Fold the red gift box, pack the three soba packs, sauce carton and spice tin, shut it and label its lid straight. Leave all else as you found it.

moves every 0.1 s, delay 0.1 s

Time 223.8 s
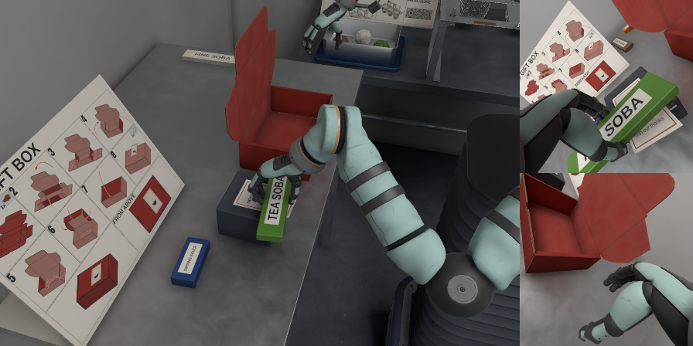C542 R542653544500600501404500472065t513500604i518578605m503578605e635612567 L508658415500600500598500482040t513487604i517435605m503435605e569646356

L513498551501503500500
L513498551501503500500
L513498551501503500500
L513498551500503500500
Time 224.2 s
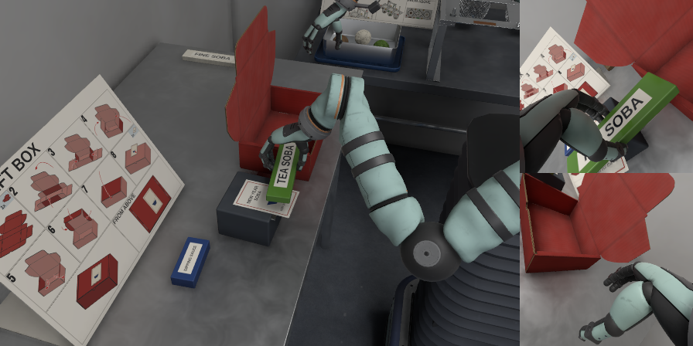C542 R542653544500600501404500472065t513500604i518578605m503578605e635612567 L513658438500600500598500478040t513487604i517435605m503435605e565647373

L513498552500503500500
L513498551501503500500
L514498551
L513498551501502501500
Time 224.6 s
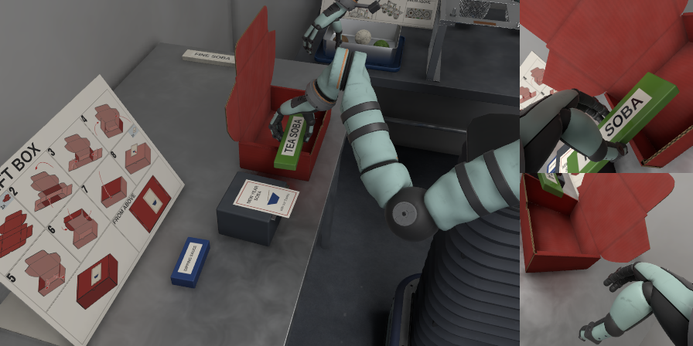C542 R542653544500600501404500472065t513500604i518578605m503578605e635612567 L518658462500600500597500474040t513487604i517435605m503435605e563646392

L513498550501503501500e493482535
L512499548501503500500e487472529
L509505538501502500500e489474522
L507510527e496485517
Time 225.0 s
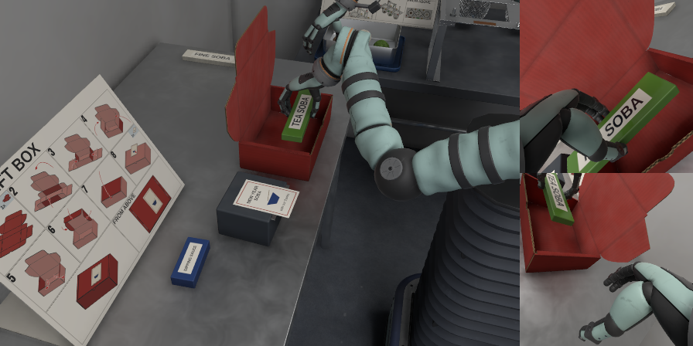C542 R542653544500600501404500472065t513500604i518578605m503578605e635612567 L523660483499600499596500471040t513487604i517435605m503435605e560636405

L504507513501501500500e500495510
L501501502
hold
hold
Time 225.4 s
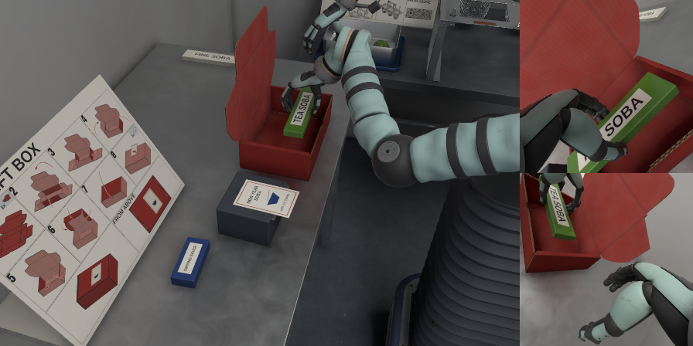C542 R542653544500600501404500471065t513500604i518578605m503578605e635612568 L524662487499600500595500470040t513487604i517435605m503435605e560635407

hold
hold
hold
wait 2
L502511497
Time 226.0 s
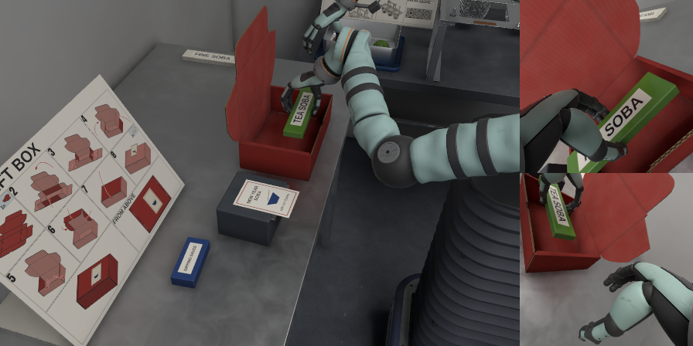C542 R542653544500600500404500471065t513500604i518578605m503578605e635612567 L524662487500600500595500470040t513487604i517435605m503435605e560635407

L502525497
L502530498
L501528498
L501527498
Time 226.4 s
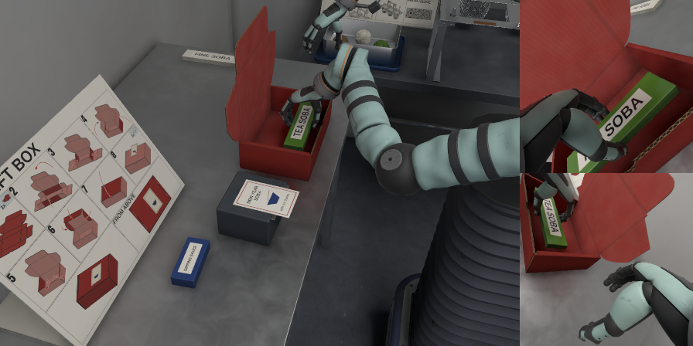C542 R542653544500600500404500471065t513500604i518578605m503578605e635612567 L524674486500600500595500470040t513487604i517435605m503435605e562640406

L501524499
L501518499
L501512498
L501505498
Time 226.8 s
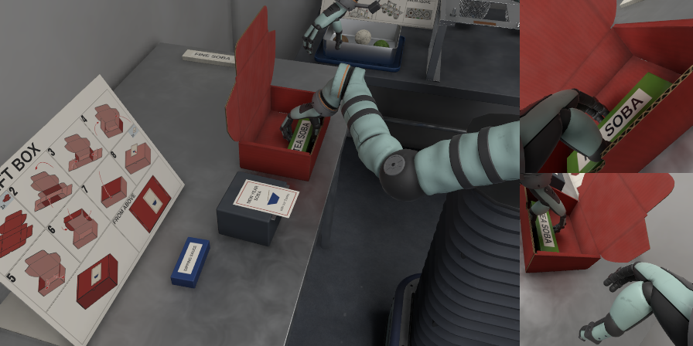C542 R542653544500600500404500471065t513500604i518578605m503578605e635612567 L524684486500600500595500470040t513487604i517435605m503435605e564642405

L501500499
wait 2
Lt501485498i500509499m501506499
Lt500495500i500503500m500502500
Lt500501500i500499500m500499500
Lt500501500i500499500m500499500
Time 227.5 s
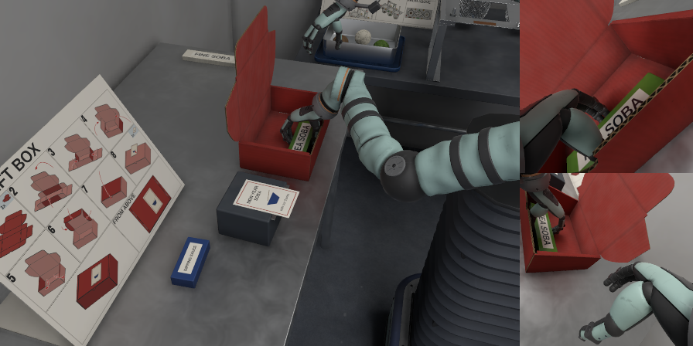C542 R542653544500600500404500471065t513500604i518578605m503578605e635612567 L524684486500600500595500470042t513489605i517434606m503434606e564642405

Lt500501500i500498500m500498500
Lt500502500i500498500m500498500
Lt500503500i500497500m500497500
hold
Lt500501500m500498500
hold
Lt500499500
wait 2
R499499503499507501500 L500488499e495494501
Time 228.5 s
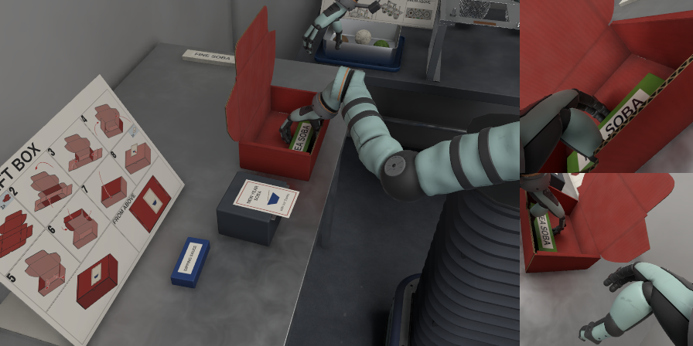C542 R542653544500600500404500471065t513500604i518578605m503578605e635612567 L524684486500600500595500470049t513492605i517431606m503430606e564642405

R497501508498515503500 L499476499
R496502509497518504500 L497468500
R497502509497517503500 L493464501
R497502509498517503500 L492462502
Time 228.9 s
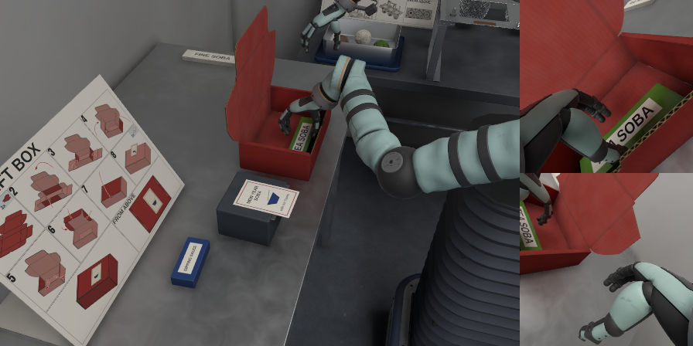C542 R540654548496600497400496493065t513500604i518578605m503578605e637613568 L523674486500600500595501470049t513492605i517430606m503430606e561638406

R496502509498518504500 L492462500
R497502508498518504500 L496467490500502499500e491488496
R497502508498517503500 L501474479500505499500e491495483
R496502508497517503500 L505483469500507500500e493504472
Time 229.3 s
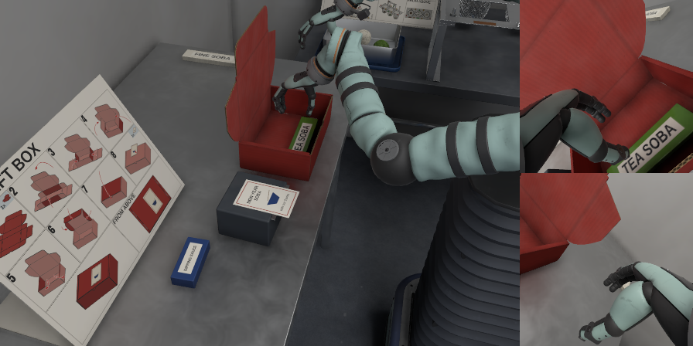C542 R538656552490599495402491519065t513500604i518578605m503578605e637615567 L520659484500600500595500468049t513491605i517430606m503430606e558634404

R497502509498518503500 L508492463500508500500
R497502509498518504500 L509497461500508500500
R496502509498517504500 L509497460499508500500
R497502509498517503500 L510497461499508499500
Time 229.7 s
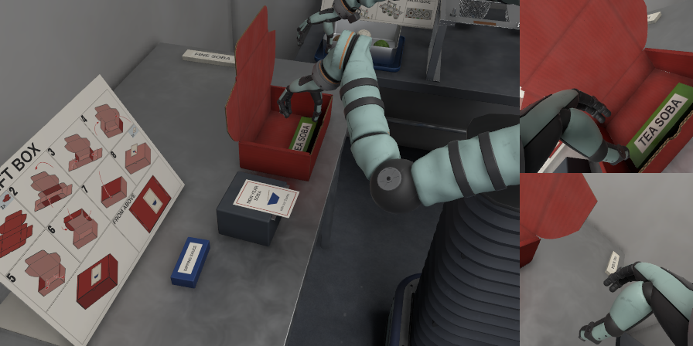C542 R536657557483598494412488545065t513500604i518578605m503578605e636619566 L523656469499600501590501457049t513491605i517430606m503430606e557638387

R497502509498518503500 L510498461499508499500
R497502509498518503500 L510498460500508499500
R496502508498517503500 L510497460500509499500
R496502508498517504500 L510497460499509500500
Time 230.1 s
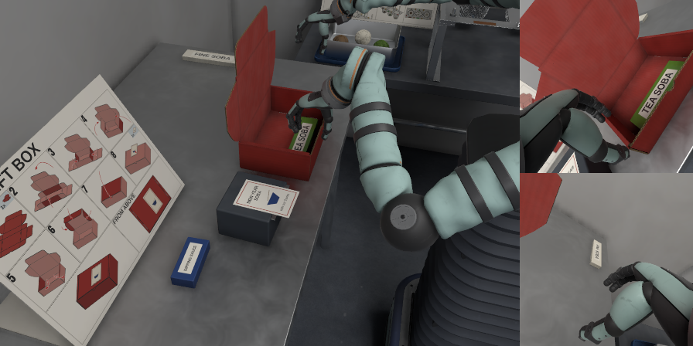C542 R534659561478597496427486567065t513500604i518578605m503578605e633622564 L527655452500600501584501446049t513491605i517430606m503430606e559640369

R496502508498518504500 L510497461499508500500
R497502509498518503500 L510497461500508499500
R497502509498517503500 L509498461500508499500
R497502509497517503500 L509498460499508499500
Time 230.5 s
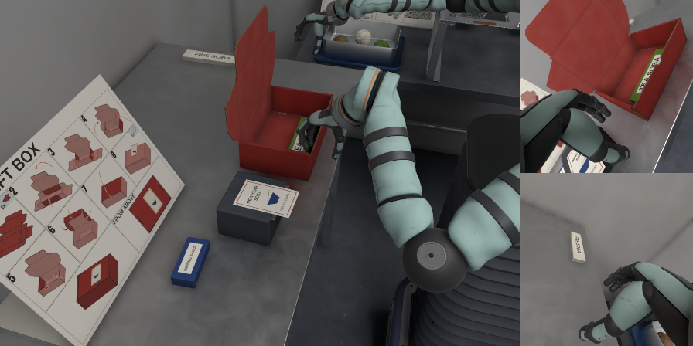C542 R532661565472596499449486585065t513500604i518578605m503578605e629627561 L531654435499600501577501436049t513491605i517430606m503430606e565639351

R496503508497518503500 L510497460499509499500
R496503508498518503500 L510497461500509499500
R497502509498517504500 L510498461500508499500e526493465
R497502509498517504500 L510498461500508500500e529493467
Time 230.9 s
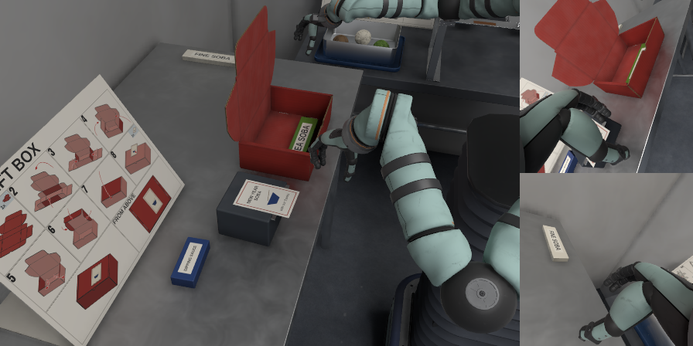C542 R530662570468595502474489596065t513500604i518578605m503578605e624630557 L535653419500600500568500426049t513491605i517430606m503430606e575635334

R497502509498518503500 L510497461500508500500e529490469
R497502509498518503500 L510497461499508499500e530489472
R496502509498517503500 L509498461499508499500
R496502509498517503500 L509497461500508500500
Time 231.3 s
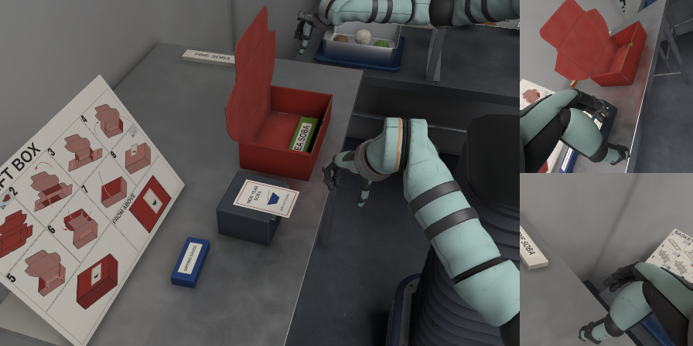C542 R528664574464593508501492600065t513500604i518578605m503578605e617632551 L539652402500600500558500418049t513491605i517430606m503430606e589631321

R496503509498518503500 L510497461500508500500
R496502509498518504500 L510497462499508499500e529495485
R496502509498517504500 L510498462499509499500
R496503510498517503500 L510498461499509500500
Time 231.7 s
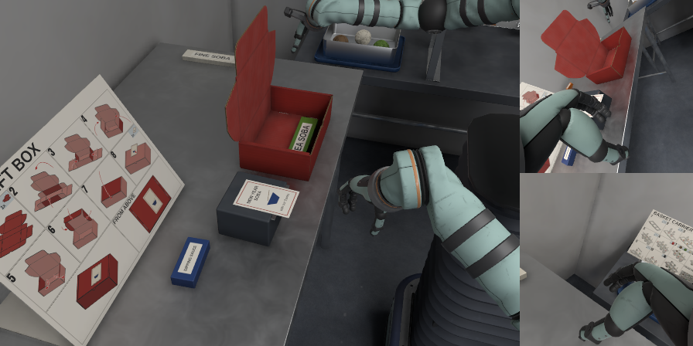C542 R525666578462592514528496596065t513500604i518578605m503578605e609632545 L543651385500600501547501412049t513491605i517430606m503430606e604628314

R497502509498516503500 L509497464499507500500
R499500505499510502500 L506498477500504499500
hold
R502499501500501500500 L501499499499500500500
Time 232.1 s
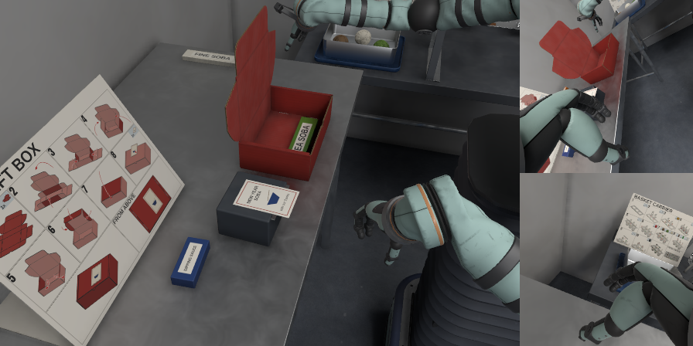C542 R524667581463591519545500589065t513500604i518578605m503578605e604630542 L546650373500600501539501408049t513491605i517430606m503430606e611627312

hold
B501499501
R501498500 B507495505
L501499501 B517488512
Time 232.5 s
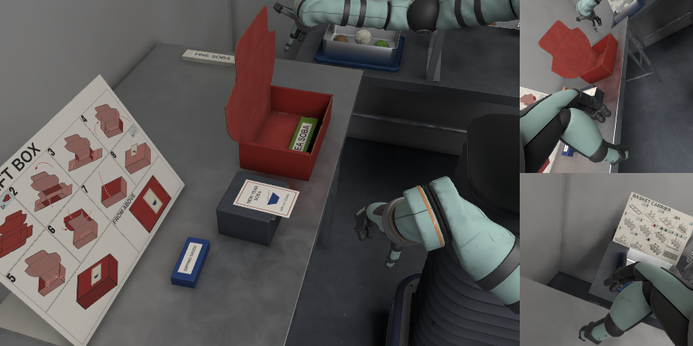C542 R523667582463591519545500589065t513500604i518578605m503578605e602630542 L546650373500600500539500408049t513491605i517430606m503430606e610627313

B529480521
B539474528
B545469532
B547468533
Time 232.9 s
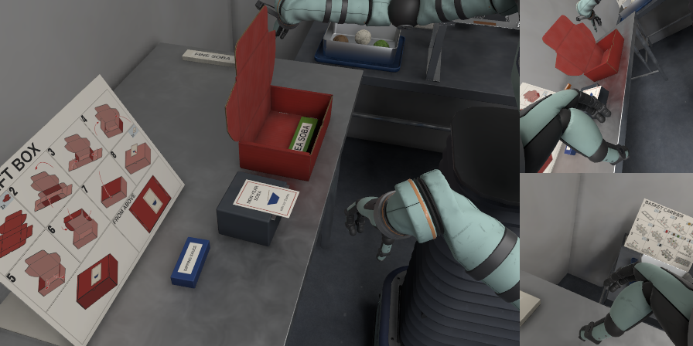C542 R503667585461591516539500592065t513500604i518578605m503578605e581629553 L540650379500600500546500411049t513491605i517430606m503430606e608627324

B545470531
B539474527
B529480521
B518488513
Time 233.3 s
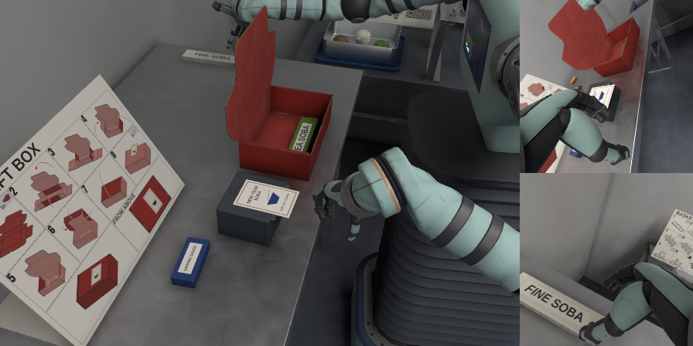C542 R475668589460591512530500595065t513500604i518578605m503578605e559630562 L530650387500600500553500415049t513491605i517430606m503430606e605627337

hold
hold
hold
hold
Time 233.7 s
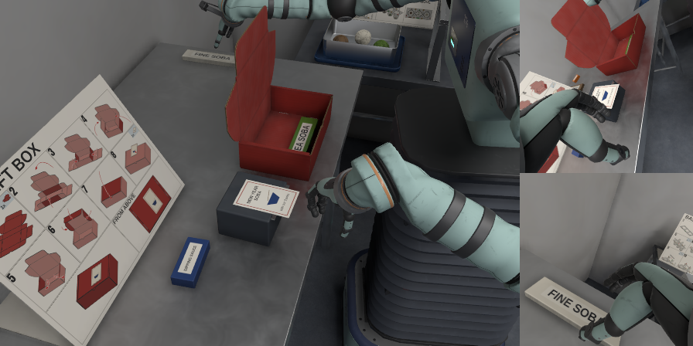C542 R471666588460591512529500596065t513500604i518578605m503578605e557630563 L530650387500600500555500416049t513491605i517430606m503430606e604627338

hold
hold
hold
hold
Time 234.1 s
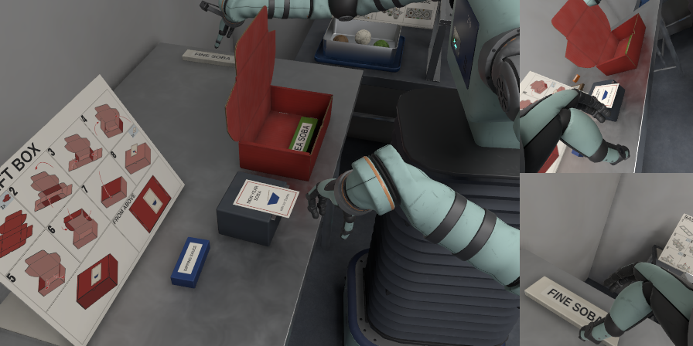C542 R471667588460591512529500596065t513500604i518578605m503578605e557630563 L529650387500600500555500416049t513491605i517430606m503430606e604627338

hold
hold
R500514503
R499528506
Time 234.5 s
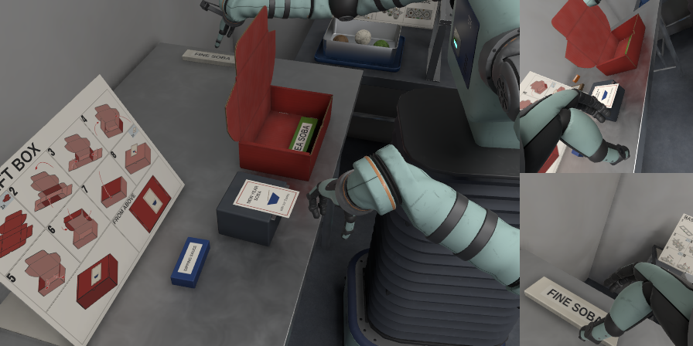C542 R471667588460591512529500596065t513500604i518578605m503578605e557630562 L529650387500600500555500416049t513491605i517430606m503430606e604627338

R500529506
R501525503500500501500
R502521501
R502517500
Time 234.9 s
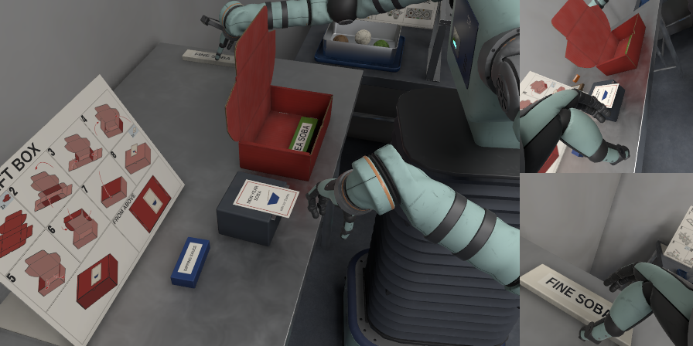C542 R470681590460591512529500596065t513500604i518578605m503578605e556631559 L529650387500600500555500416049t513491605i517430606m503430606e604627338

R501510500
hold
hold
hold
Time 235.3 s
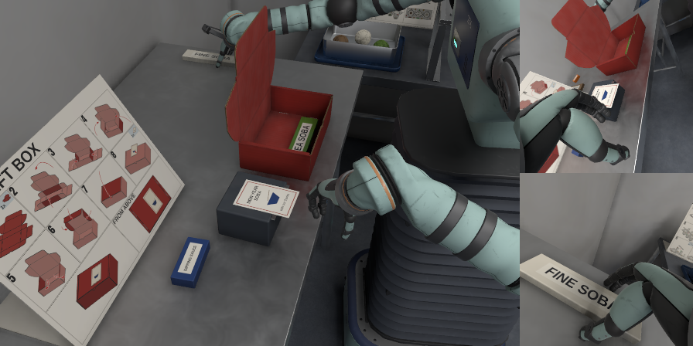C542 R470684590460591512529500596065t513500604i518578605m503578605e555631557 L529650387500600500555500416049t513491605i517430606m503430606e604627338

Rt500505500i500494500m500495500
hold
Rt500505500i500494500m500495500
Rt500505500i500494500m500495500
Rt500505500i500494500m500495500
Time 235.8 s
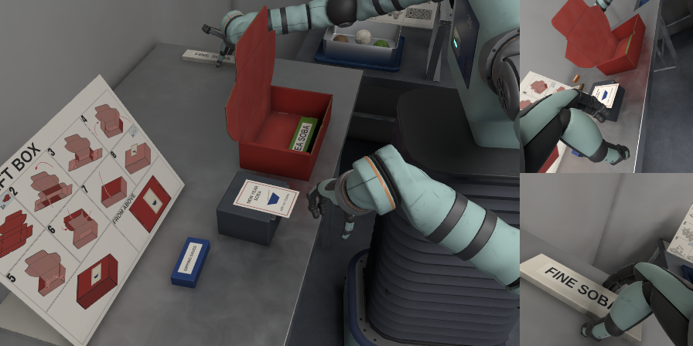C542 R470684590460591512529500596055t513505604i518572605m503574605e555631557 L529650387500600500555500416049t513491605i517430606m503430606e604627338

Rt500505500i500494500m500495501
Rt500504500i500501500m500495501
Rt500504500m500495500
Rt500504500m500495500
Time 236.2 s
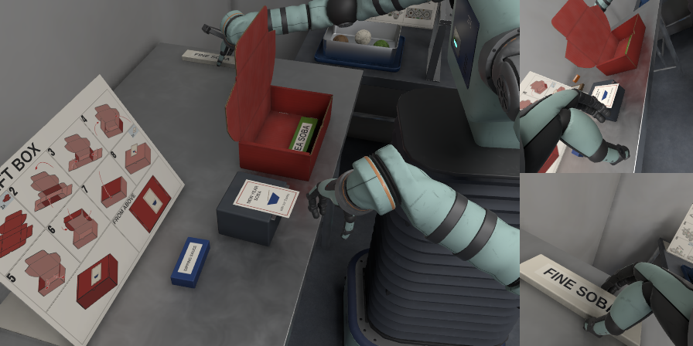C542 R471684590460591512529500596046t513510605i518568605m504569605e555631557 L529650387500600500555500416049t513491605i517430606m503430606e604627338

Rt500504500m500495500
Rt500499500i500499500m499500500
Rt500507499i500495500m500498500
Rt501514498i500490499m500496499
Rt501519497i500488499m500494499
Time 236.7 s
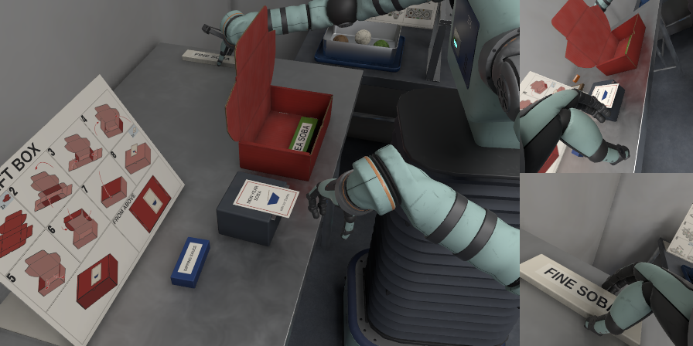C542 R470684590460591512529500596042t513513604i518567605m504567605e555631557 L529650387500600500555500416049t513491605i517430606m503430606e604627338

Rm500493499
Rt501519496i499487498m500491498
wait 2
R503485500m500492499
R505471500500498500500
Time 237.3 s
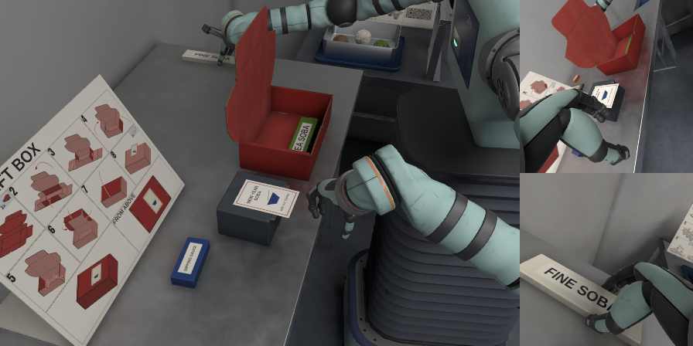C542 R471682590460591512529500596040t513514604i517566605m504566605e556632559 L529650387500600500555500416049t513491605i517430606m503430606e604627338

R513466500500492500500t501517497i500489499m500493499e522505529
R523468500500486500500t502519496i500488498m500492499e533508537
R527474499500483500500e537508536
R527480499500482500500
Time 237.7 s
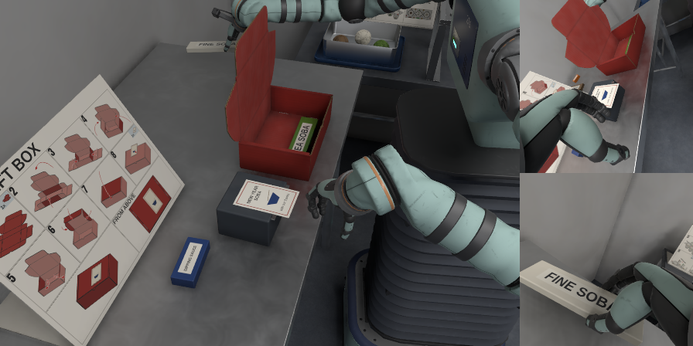C542 R478669590458591505512500599040t513514605i517566605m504566605e569635573 L529650387500600500555500416049t513491605i517430606m503430606e604627338

R525485498500481500500t501519496
R523488498499481500500
R522491498499482500500
R522492498500482500500
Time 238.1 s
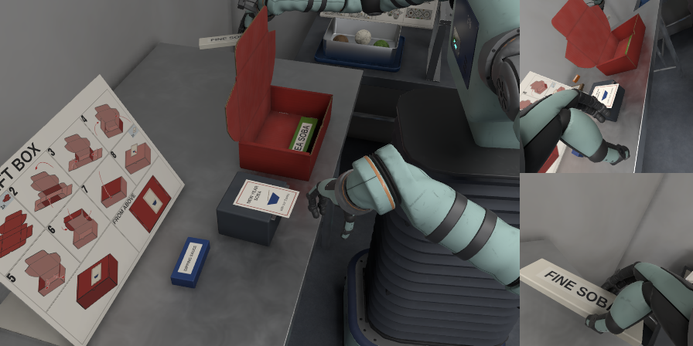C542 R488665588458591493484500599040t513514605i517566605m504566605e583634585 L529650387500600500555500416049t513491605i517430606m503430606e604627338

R522493498500482500500
R521494498499481500500
R520495498499481500500e528483518
R521495498500482500500
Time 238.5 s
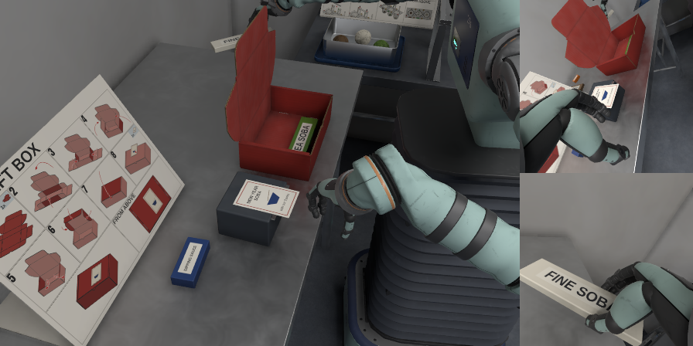C542 R497663587462591482457500590040t513514605i517566605m503566605e597629593 L529650387500600500555500416049t513491605i517430606m503430606e604627338

R521495497500482500500
R521494497500482500500
R522495496500481500500
R523495494499481500500
